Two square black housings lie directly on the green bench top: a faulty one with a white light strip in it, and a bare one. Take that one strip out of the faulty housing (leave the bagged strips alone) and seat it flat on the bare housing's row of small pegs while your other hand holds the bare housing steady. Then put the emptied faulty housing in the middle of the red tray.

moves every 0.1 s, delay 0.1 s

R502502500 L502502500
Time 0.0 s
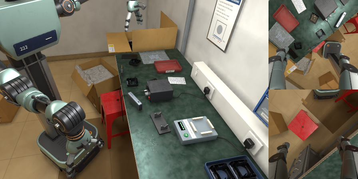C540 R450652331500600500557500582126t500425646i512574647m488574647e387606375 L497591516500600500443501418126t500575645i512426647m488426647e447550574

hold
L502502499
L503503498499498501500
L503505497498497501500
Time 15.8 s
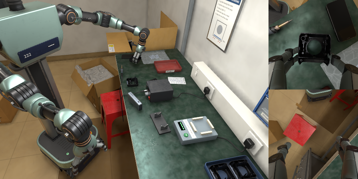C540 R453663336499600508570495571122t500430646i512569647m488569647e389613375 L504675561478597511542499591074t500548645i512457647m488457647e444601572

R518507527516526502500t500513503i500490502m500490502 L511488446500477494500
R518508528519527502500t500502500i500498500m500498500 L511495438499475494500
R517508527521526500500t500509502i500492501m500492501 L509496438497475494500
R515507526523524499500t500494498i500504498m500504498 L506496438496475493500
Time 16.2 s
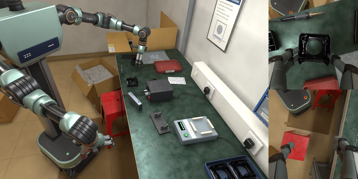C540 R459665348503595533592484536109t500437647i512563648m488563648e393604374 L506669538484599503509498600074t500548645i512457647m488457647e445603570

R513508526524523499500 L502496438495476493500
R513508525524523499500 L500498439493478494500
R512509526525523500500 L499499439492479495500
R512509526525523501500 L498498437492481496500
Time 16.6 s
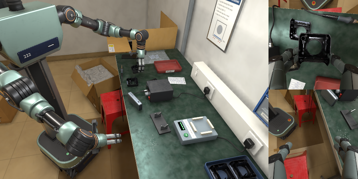C540 R464667361521577560597478494117t500432646i512566647m488566647e391604371 L507667510495599491475507596074t500548645i512457647m488457647e446615561

R511509526525522501500i500501500m500501500 L497497437493484498500
R510510527525523499500 L496497437493487499500
R508510528524524497500 L495497438494490500500
R506509531522524495500 L494498437495492502500
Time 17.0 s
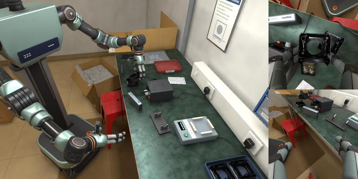C540 R469670373544553573588488455118t500432646i512567646m488567646e383620375 L505665483501598480454518587074t500548645i512457647m488457647e445631544

R505508532519524493500 L493498437495493503500
R505508528516522493500 L493499437496495504500
R505506523513519493500 L493501437498497504500
R504505516509514495500 L494503436500499506500
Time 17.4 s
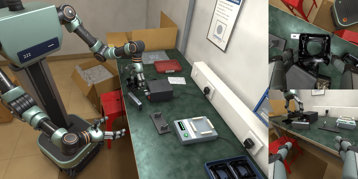C540 R471672385572529564567497426118t500432646i512567646m488567646e367641390 L501663455499597474445521581074t500548645i512457647m488457647e444640516

R503505511506509497500 L494504437501500507500
R502503505503505498500 L493509439503500507500
L493514439504500507500
L494517446504500506500
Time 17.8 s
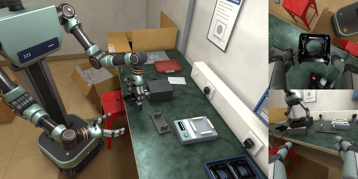C540 R472672389580521556557500418118t500432646i512567646m488567646e361647399 L497666427488597477443512581074t500548645i512457647m488457647e443636487

L495519454504500505500
R502502501 L497519462503500505500
L498516470503500504500
L499511482
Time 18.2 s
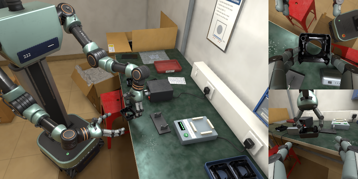C540 R472672389580520556558500418118t500432646i512567646m488567646e361647399 L494673408480597484442502582074t500548645i512457647m488457647e445623469

L501505494
L502503499
hold
hold
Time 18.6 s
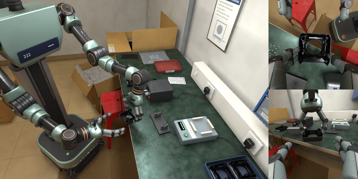C540 R472672389580520556558500418118t500432646i512567646m488567646e361647399 L494674405479597485442501582074t500548645i512457647m488457647e447618466

hold
L501502500
R502503500 L500502500
R503504500
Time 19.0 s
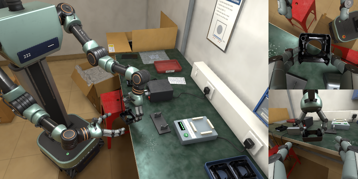C540 R472672389580520556558500418118t500432646i512567646m488567646e361647399 L494675405480597484442501582074t500548645i512457647m488457647e447618466

hold
hold
hold
hold
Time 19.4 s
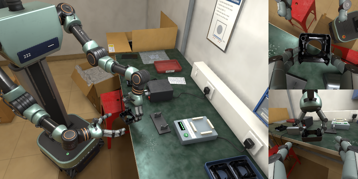C540 R472673389580520556558500418118t500432646i512567646m488567646e362646399 L494675405479597484442501582074t500548645i512457647m488457647e447619466

hold
hold
R505503504t500505500i500495500m500495500
R510504508
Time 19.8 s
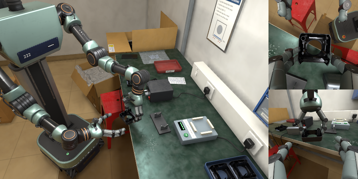C540 R473673389580520556558500418118t500432646i512567646m488567646e362646399 L494675405479597484442501582074t500548645i512457647m488457647e447619466

R514505509t500504500i500495500m500495500
R515505510t500502500i500495500m500495500 L502502500500500501500
R514505510501500501500t500502500i500495500m500495500
R513505508t500502500i500495500m500495500
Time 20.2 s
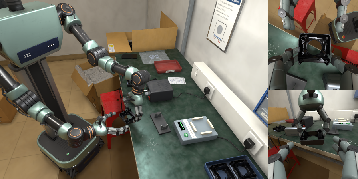C540 R478674394580520557558500418105t500437646i512560646m488560646e366645400 L494675405479597484442501582074t500548645i512457647m488457647e447618466

R513504508t500503500i500495500m500495500
R513505508t500503500i500495500m500495500
R512505507t500504499i500494500m500494500
R510504506t500504499i500494500m500494500
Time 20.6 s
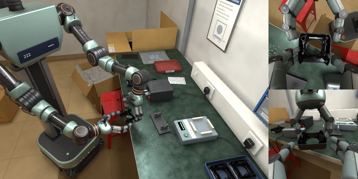C540 R483676397580520557558501418096t500441646i512554646m488554646e370642401 L494675405479596484442501582074t500548645i512457647m488457647e447618466

R507503504t500504500i500494500m500494500
Rt500504500i500494500m500494500
Rt500504500i500494500m500494500
Rt500504500i500495500m500495500
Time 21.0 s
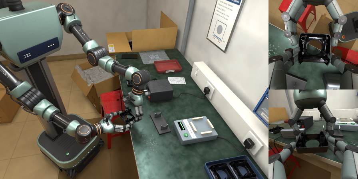C540 R485676399580520557558501418084t500446645i512547646m488547646e372641401 L494675405479596484442500582074t500548645i512457647m488457647e447618466

Rt500505500i500495500m500495500
Rt500505500i500495500m500495500
Rt500501500i500500501m500499500
Rt500509500i500494500m500494500
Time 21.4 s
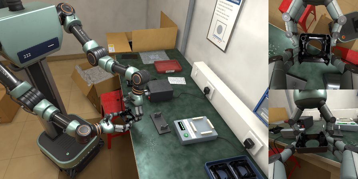C540 R485676399580520557558501418077t500449645i512543646m488543646e372641401 L494675405479596484442500582074t500548645i512457647m488457647e447618466

Rt500518499i500487499m500487499
Rt500525498i500481498m500482498
Rm500482498
Rt500525497i500479497m500480497
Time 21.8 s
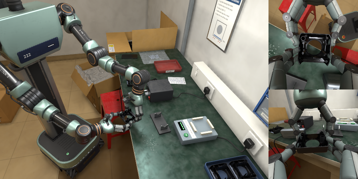C540 R485676399580520557558501418074t500451645i512543647m488542646e372641401 L494675405479596484442501582074t500548645i512457647m488457647e447618466

hold
Lt500483499
Lt500492500i500507500m500506500
Lt500501500i500499500m500499500
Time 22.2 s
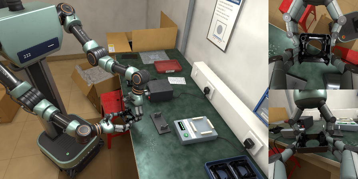C540 R485676399580520557558501418073t500452645i512542647m488541646e372641401 L494675405479596484442501582074t500548645i512457647m488457647e447618466

Lt500502500i500498500m500498500
Lt500502500i500497500m500497500
L502496500501500500500t500503500i500496500m500496500
L503487500t500507500i500491500m500491500
L504480500t500504500
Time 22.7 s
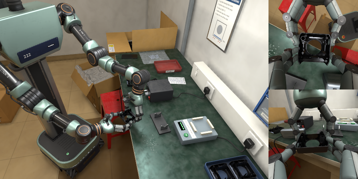C540 R485676399580521557558501418073t500452645i512542647m488541646e372641401 L494674405479597485442500582080t500551645i512454647m488454647e447618466

L504477501501501500500
L504478501
L504480500
L503488501
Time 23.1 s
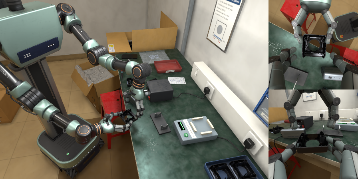C540 R485676399580520557558501418073t500452645i512542647m488541646e372641401 L495663405479597486443500582092t500555645i512446647m488446647e448616465

hold
L502501500
hold
Lt500498500m500501500
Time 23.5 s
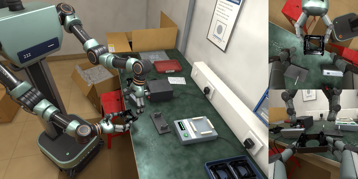C540 R485676399580521557558501418073t500452645i512542647m488541646e372641401 L495660406479597486443499582092t500555645i512446647m488446647e448615465

L502502503500502499500t500492500i500505500m500505500
L503502509499506497500t500493500
L504504517499510495500t500497500m500505500
L505505524498513492500i500505500m500505500
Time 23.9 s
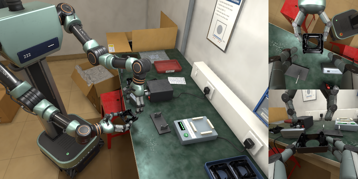C540 R485676399580520557558501418073t500452645i512542647m488541646e372641401 L496660408482597486448502585081t500548645i512450647m488450647e448617466

L506505530498517490500i500505500m500505500
L507506536498521489500t500499500i500505500m500505500
L506507540498524488500t500497500i500505500m500505500
L505507543500525488500t500496500i500505500m500505500
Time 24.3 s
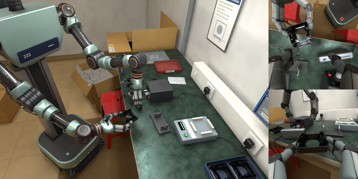C540 R485676399580520557558501418073t500452645i512542647m488541646e372641401 L498661422494599486475512596076t500549645i512455647m488456647e443629474

L504507546503527489500i500505500m500505500
L502507546505528490500t500497500i500505500m500505500
L501509544506527490500t500495500i500505500m500505500
L500509540506524492500i500505500m500505500
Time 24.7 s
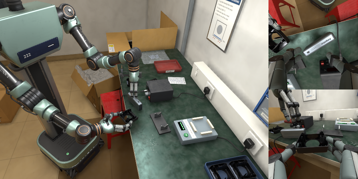C540 R485676399580520557558501418073t500452645i512542647m488541646e372641401 L499663440505599490512510599067t500545645i512460647m488461647e438639487

L500506524504515495500t500495500i500505500m500505500
Lt500495500i500505500m500505500
Lt500495500i500505500m500505500
Lt500495500i500505500m500505500
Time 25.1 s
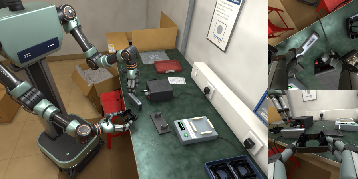C540 R485676399580520557558501418073t500452645i512542647m488541646e372641401 L499665451512599493535502594054t500538645i512467647m488467647e435643496

Lt500495500i500505500m500505500
L501502501t500495500i500505500m500505500
Lt500495500i500505500m500505500
Lt500495500i500505500m500505500
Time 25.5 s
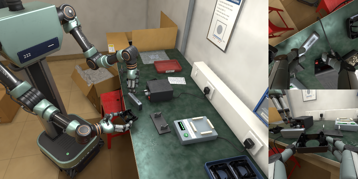C540 R485676399580521557558501418073t500452645i512542647m488541646e372641401 L499665451511599494535502594044t500533646i512472647m488472647e435643496

Lt500495500i500505500m500505500
Lt500495500i500505500m500505500
Lt500495500i500505500m500505500
Lt500495500i500505500m500505500
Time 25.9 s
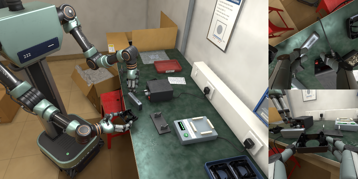C540 R485676399580521557558501418073t500452645i512542647m488541646e372641401 L498665451511599494535502594031t500526646i512478647m488479647e435643496

Lt500495500i500505500m500505500
Lt500495500i500505500m500505500
Lt500495500i500505500m500505500
Lt500495500i500506500m500505500
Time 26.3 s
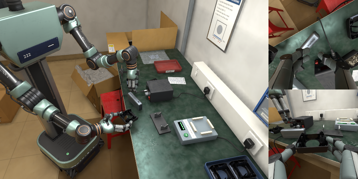C540 R485676399580520557558501418073t500452645i512542647m488541646e372641401 L499665451511599494535502594019t500520645i512484647m488484647e435643496

Lt500495500i500506500m500505500
Lt500495500
Lt500495500
Lt500498499i500502499m500502499
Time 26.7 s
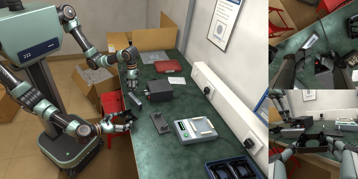C540 R485676399580520557558501418073t500452645i512542647m488541646e372641401 L499665451511599494535502594007t500514645i512490647m488490647e435643496

L501502503500502500500t500498500i500501500m500501500
L500502508500505498500t500497499i500502499m500503499
L499502516500510495500t500493497i500505498m500506498
L498503524499514492500t500499500i500499500m500499500
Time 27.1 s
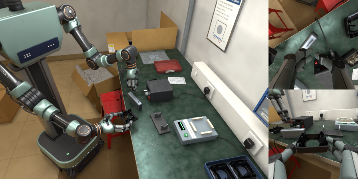C540 R485676399580520557558501418073t500452645i512542647m488541646e372641401 L498665453513599493540501592002t500511645i512492646m488492646e435644498

L495503530499519492500
L493503536502524493500m500497501
L491502541506527495500
L489502542508529497500
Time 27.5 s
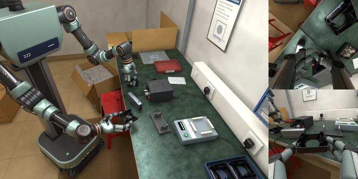C540 R485676399580520557558501418073t500452645i512542647m488541646e372641401 L496665465521597489562495578002t500510645i512491646m488491646e431647517

L487503542510530499500
L485506540510529502500
L485509537510528505500
L487511530509525508500
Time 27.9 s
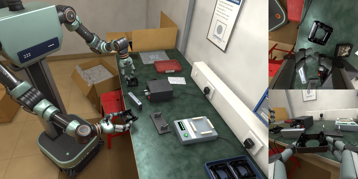C540 R485676399580520557558501418073t500452645i512542647m488541646e372641401 L488667485518598494592485537002t500510645i512491646m488491646e432640543

L489515523508520509500
L493519515505513507500
L497521508503507504500
L499522504
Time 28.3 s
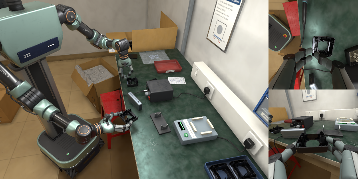C540 R485676399580520557558501418073t500452645i512542647m488541646e373641401 L484673494507600501599493510002t500510645i512491646m488491646e432634553

L500519501
L502511500
hold
hold
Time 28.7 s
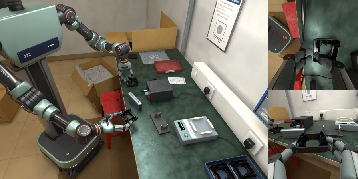C540 R485676399580521557558501418073t500452645i512542647m488541646e372641401 L483679494507600501599493509002t500510645i512491646m488491646e428637551

hold
L501502500500500501500
hold
L500505501
L500509501499500500500
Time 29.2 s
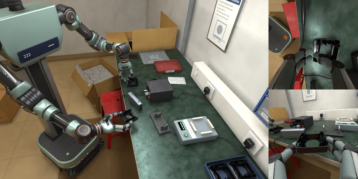C540 R485676399580521557558501418073t500452645i512542647m488541646e372641401 L483679494506600501599494509002t500510645i512491646m488491646e428637551

L500511501
L500510501
L501510500
L501509500
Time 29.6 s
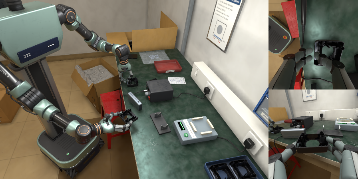C540 R485676399580521557558501418073t500452645i512542647m488541646e372641401 L483682495506600501599494509002t500510645i512491646m488491646e427638551

L501506500
L502504500
hold
hold
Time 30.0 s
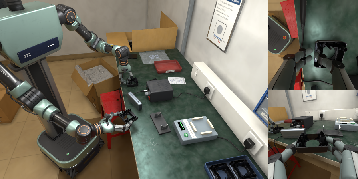C540 R485676399580521557558501418073t500452645i512542647m488541646e372641401 L483684495506600501599494509002t500510645i512491646m488491646e426639551

hold
L501502500
hold
L501503500
hold
L501503500
L501503500
hold
